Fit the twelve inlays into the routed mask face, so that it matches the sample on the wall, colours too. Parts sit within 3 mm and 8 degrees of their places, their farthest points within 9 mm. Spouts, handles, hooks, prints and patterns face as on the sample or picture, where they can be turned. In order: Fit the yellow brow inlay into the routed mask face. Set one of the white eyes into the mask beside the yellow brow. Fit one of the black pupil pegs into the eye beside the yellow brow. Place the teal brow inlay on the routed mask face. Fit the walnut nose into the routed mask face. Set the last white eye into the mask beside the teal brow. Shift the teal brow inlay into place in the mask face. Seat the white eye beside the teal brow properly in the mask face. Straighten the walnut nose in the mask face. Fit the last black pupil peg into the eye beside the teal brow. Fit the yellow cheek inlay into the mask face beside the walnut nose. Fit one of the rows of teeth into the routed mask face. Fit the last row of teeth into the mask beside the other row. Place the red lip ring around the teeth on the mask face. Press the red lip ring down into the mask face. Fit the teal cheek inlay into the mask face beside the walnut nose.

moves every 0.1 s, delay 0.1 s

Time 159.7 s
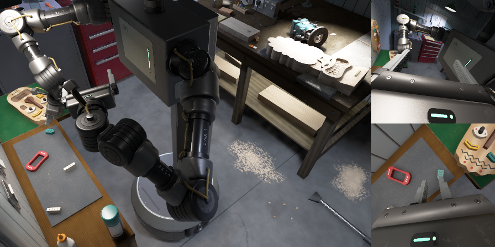C547 R348736469452587490479500598029e339638504 L432626411471507595595488530110e504663337

R527502456500485499500e514504467
R527502457500486499500e514501467
R527502457500486499500
R527503457500485500500
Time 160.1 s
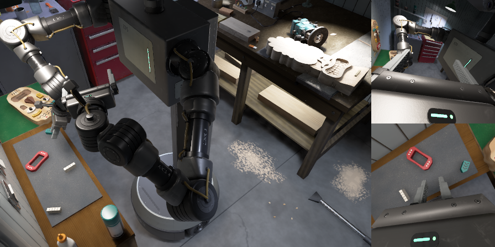C547 R359737451455587481460500592029e345640489 L432626411471507595595488530110e504663337

R529504455499484500500
R529506456499484500500
R526509461500486500500
R521512467500489500500
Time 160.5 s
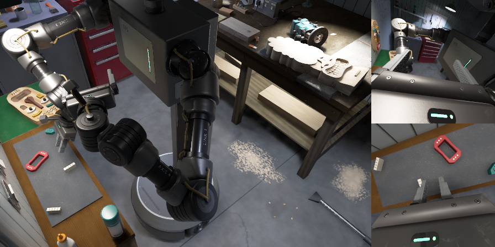C547 R370739433460587471441500581029e352643478 L432625411471507595595488530110e504663337

R515514477500492499500e509516493
R509513486499495499500
R505510493499497500500
R502507496
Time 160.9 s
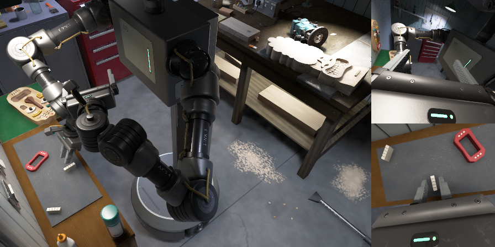C547 R376744425464588468433500574029e356649474 L432626411471507595595488530110e504663337

hold
R501502500
hold
hold
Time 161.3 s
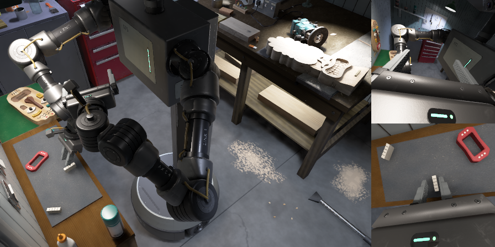C547 R376746424464587467433500574029e356650473 L432625411471507595595488530110e504663337

hold
hold
R500505500
R500510500
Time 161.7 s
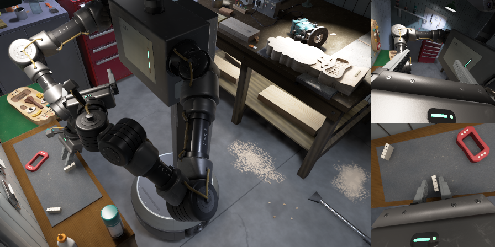C547 R376746424464587467433500574029e356650474 L432625411471507595595488530110e504663337

R500515500
R500516500500499500500
R500516501
R500513501
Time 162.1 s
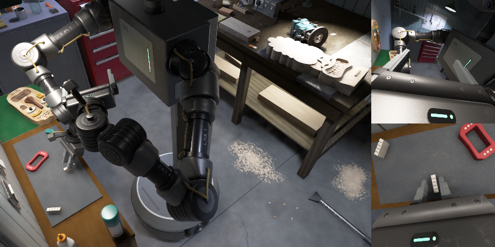C547 R376752424464587467432500574029e357654474 L432625411471507595595488530110e504663337

R500510500
R500506500
R500503500
hold
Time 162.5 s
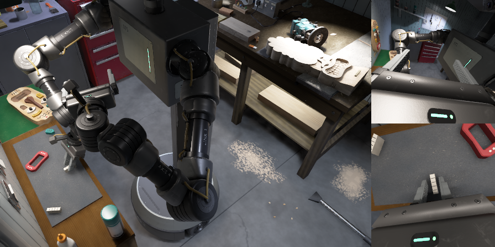C547 R376755424464587467432500573029e358657475 L432625411471507595595488530110e504663337

hold
R500500500500500500472
hold
hold
hold
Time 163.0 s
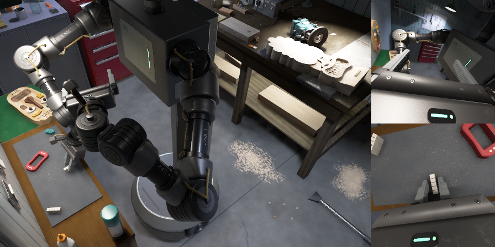C547 R376756424464587467432500573018e358658475 L432625411471507595595488530110e504663337

hold
hold
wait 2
R500492500
R499483501
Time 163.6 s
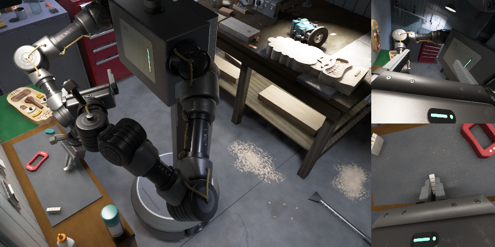C547 R376756424464587467432500573011e358658475 L432625411471507595595488530110e504663337

R496471504
R492465510
R482465522500499500500e479469520
R472471533500498500500
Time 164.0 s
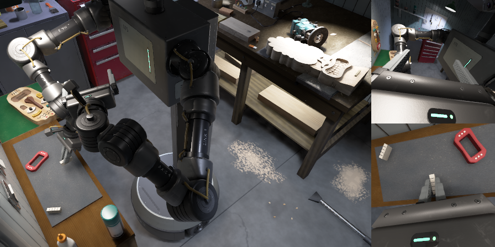C547 R374744427464587467432500573011e355651476 L432626411471507595595488530110e504663337

R466479541500497500500
R463486544500497499500
R462491545500497499500
R462494545500497500500e479490574
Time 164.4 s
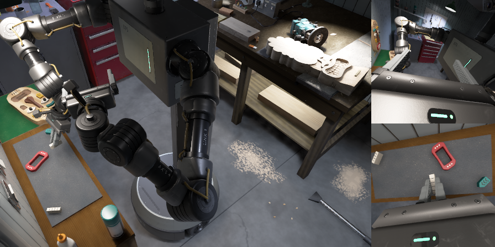C547 R362736441466587466430500571011e343641495 L432625411471507595595488530110e504663337

R463496545500497500500
R462496545500497500500
R462497546500497500500
R461497546500497500500
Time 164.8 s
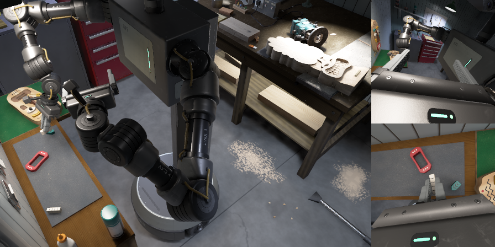C547 R347734458467588465427500568011e336638526 L432626411470507595595488530110e504663337

R461498546500497500500e510495567
R462499545500497500500e513499566
R463500545500497501500e517503561
R462500545500497501500
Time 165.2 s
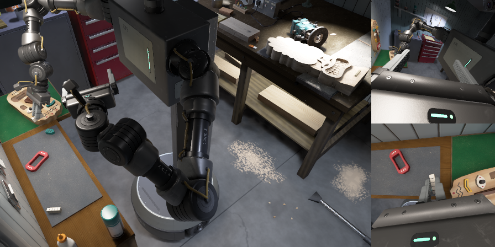C547 R330733479469588463424500565011e339637554 L432626411471507595595488530110e504663337

R461500545500497501500
R462501545500497500500
R464501543500497500500
R467501540
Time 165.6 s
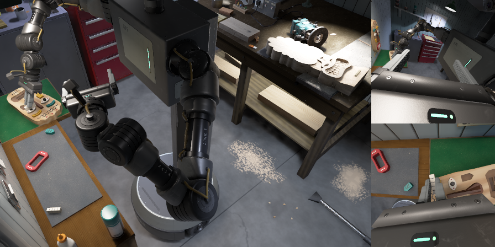C547 R316734495470587462421500562011e346637573 L432625411471507595595488530110e504663337

R468502538500498500500
R469503537500498500500
R468505538500498500500e505498508
R468507538500498500500e503499504
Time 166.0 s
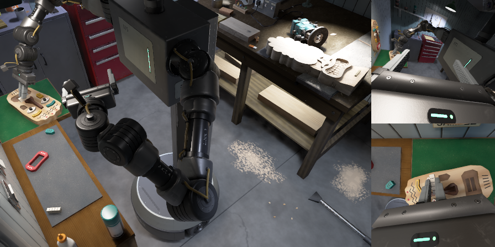C547 R302735512472587461419500559011e351637581 L432625411471507595595488530110e504663337

R467509538500498501500e500502500
R469513538500498501500
R475517531500498500500
R480520524500498500500
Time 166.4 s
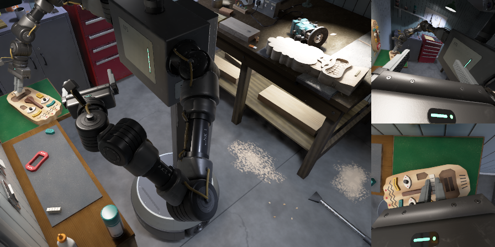C547 R289739528472587459417500556011e351638581 L432625411470507595595488530110e504663337

R487520514
R493518509
R497513503
R499508502
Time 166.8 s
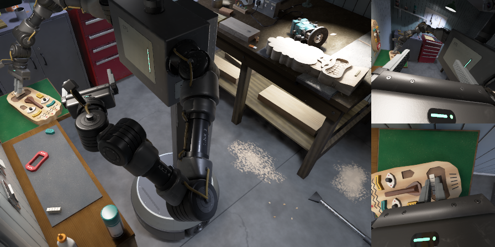C547 R284747533473587459417500555011e349643577 L432626411470507595595488530110e504663337

R500504500
R500502500
hold
R500500500
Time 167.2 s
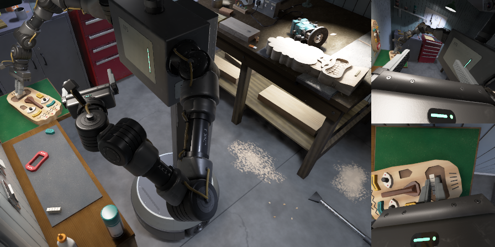C547 R284748533473587459417500555011e349645576 L432625411471507595595488530110e504663337

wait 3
R501500501
R502502501
R502503501
R502504500
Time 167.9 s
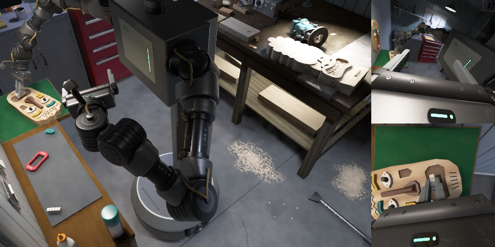C547 R285749534473587459417500555011e349645576 L432625411471507595595488530110e504663337

R501504500
R500505500
R499504500
R499504499
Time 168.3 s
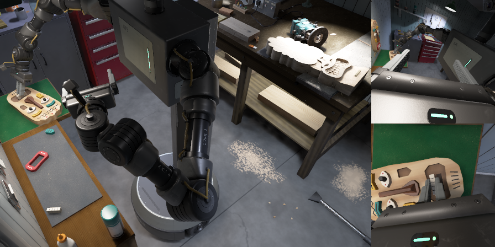C547 R285751534473587459417500555011e349646575 L432625411471507595595488530110e504663337

R500504500
R502503501
hold
R500502500
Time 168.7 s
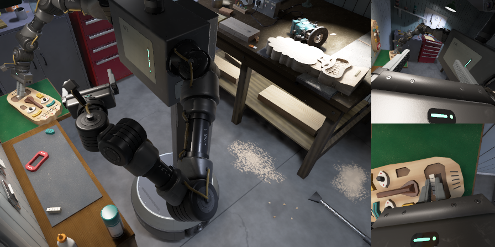C547 R285752534473587459417500555011e349647575 L432625411471507595595488530110e504663337

R500503499
R500504500
R500506500
R500507500
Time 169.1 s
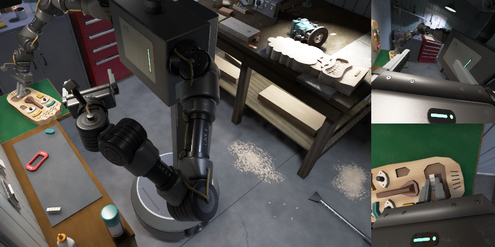C547 R285752534473587459417500555011e349647574 L433625411471507595595488530110e504663337

R500507500
hold
hold
R501503500501500499510
R501500500
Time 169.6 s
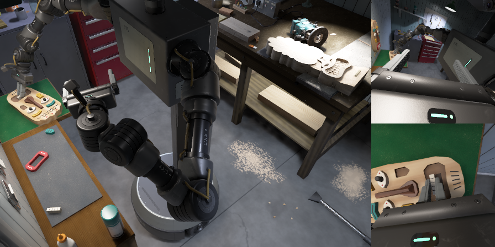C547 R285753534472587459417500555011e348648574 L433625411471507595595488530110e504663337

hold
R501498500
R500492499
R501484498
